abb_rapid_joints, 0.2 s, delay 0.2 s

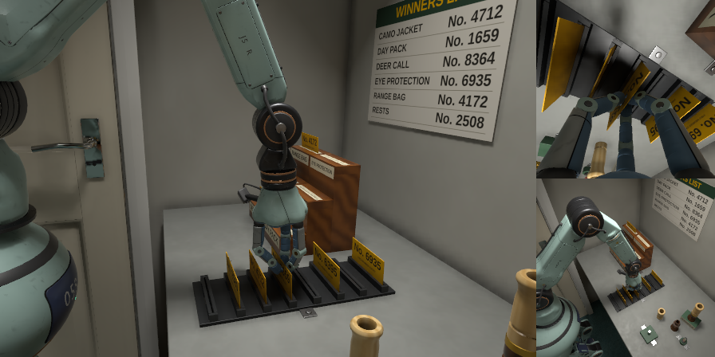R joints 6 32 118 4 19 -9, 429 -45 53, 7 0 -100, 100 0 7, 0, tips 0 -9 146, 7 4 146, -6 4 147. Torso joints 291. Base. Camera 232 -591 364, 28 93 -25, 96 -29 2
MoveAbsJ [6.0,31.7,118.2,3.6,19.2,-9.1], vmax, fine, tool0;
g_MoveTo 0.4;
Set_thumb [0.0,-9.5,146.4];
Set_index [6.7,4.1,146.3];
Set_middle [-6.0,4.0,146.6];
Set_torso [290.6];
Set_base [0.0,0.0,0.0];

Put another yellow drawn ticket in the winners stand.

MoveAbsJ [5.4,28.1,118.5,2.8,22.6,-7.8], vmax, fine, tool0;
g_MoveTo 0.0;
Set_thumb [0.0,-1.4,142.6];
Set_index [-3.8,-1.9,139.6];
Set_middle [4.7,-3.0,139.8];
Set_base [-0.3,0.1,0.0];
